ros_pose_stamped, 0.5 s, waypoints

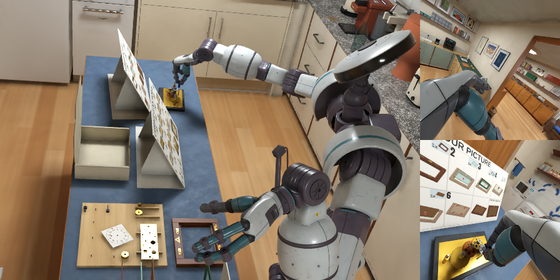R 644 -835 115, 3 -5 -100, 83 -55 5, 0, tips 21 43 153, 24 70 155, 9 54 86. L 470 636 609, 90 3 -44, -2 -99 -11, 119, tips 21 14 152, 30 -130 154, 6 -130 154. Base. Camera 520 1418 1396, -3 -81 -58, -99 -7 15
right_pose: {position: {x: 0.6435, y: -0.8351, z: 0.1145}, orientation: {x: 0.882, y: 0.471, z: 0.003, w: 0.027}}
right_gripper: {position: 0.0000}
right_thumb: {thumb_x: 0.0212, thumb_y: 0.0435, thumb_z: 0.1532}
right_index: {index_x: 0.0242, index_y: 0.0704, index_z: 0.1553}
right_middle: {middle_x: 0.0088, middle_y: 0.0543, middle_z: 0.0858}
left_pose: {position: {x: 0.4696, y: 0.6357, z: 0.6094}, orientation: {x: -0.847, y: 0.038, z: -0.528, w: 0.043}}
left_gripper: {position: 0.1190}
left_thumb: {thumb_x: 0.0214, thumb_y: 0.0135, thumb_z: 0.1519}
left_index: {index_x: 0.0299, index_y: -0.1296, index_z: 0.1536}
left_middle: {middle_x: 0.0057, middle_y: -0.1301, middle_z: 0.1545}
base: {forward: 0.0000, left: 0.0000, turn_left: 0.000}

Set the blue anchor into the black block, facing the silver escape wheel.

right_pose: {position: {x: 0.6435, y: -0.8352, z: 0.1041}, orientation: {x: 0.881, y: 0.472, z: 0.004, w: 0.029}}
right_gripper: {position: 0.0001}
right_thumb: {thumb_x: 0.0222, thumb_y: 0.0476, thumb_z: 0.1523}
right_index: {index_x: 0.0254, index_y: 0.0668, index_z: 0.1543}
right_middle: {middle_x: 0.0088, middle_y: 0.0542, middle_z: 0.0857}
left_pose: {position: {x: 0.4700, y: 0.6356, z: 0.6095}, orientation: {x: -0.847, y: 0.037, z: -0.529, w: 0.044}}
